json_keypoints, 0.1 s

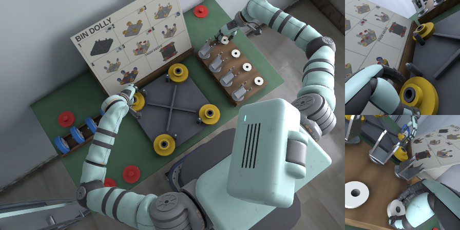R 512 -359 52, 0 0 -100, 39 92 0, 29, tips 13 16 105, 20 58 105, 5 58 105. L 506 129 62, 0 -1 -100, -70 71 -1, 57, tips 13 -4 104, 20 -74 106, 6 -74 106. Base. Camera 125 196 1089, 22 -15 -96, -57 -82 0
{"right": {"points": [511.7, -359.1, 172.1, 502.0, -381.6, 52.1, 521.1, -336.0, 52.2], "thumb": [12.8, 16.3, 104.5], "index": [20.1, 58.3, 105.4], "middle": [5.1, 58.5, 105.2]}, "left": {"points": [505.7, 130.5, 181.7, 479.0, 156.6, 61.3, 533.4, 101.7, 62.2], "thumb": [12.9, -4.3, 104.5], "index": [20.1, -74.1, 105.5], "middle": [5.7, -74.1, 105.7]}, "base": [0.0, 0.0, 0.000]}

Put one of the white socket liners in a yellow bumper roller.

{"right": {"points": [511.5, -359.8, 171.4, 504.6, -375.5, 51.4, 518.0, -343.5, 51.4], "thumb": [14.8, 40.0, 98.5], "index": [19.1, 45.8, 102.3], "middle": [4.7, 47.2, 101.6]}, "left": {"points": [504.0, 134.6, 218.2, 478.4, 159.3, 97.9, 530.1, 107.2, 98.6], "thumb": [12.9, -8.3, 104.5], "index": [20.1, -71.1, 105.5], "middle": [5.7, -70.1, 105.7]}}
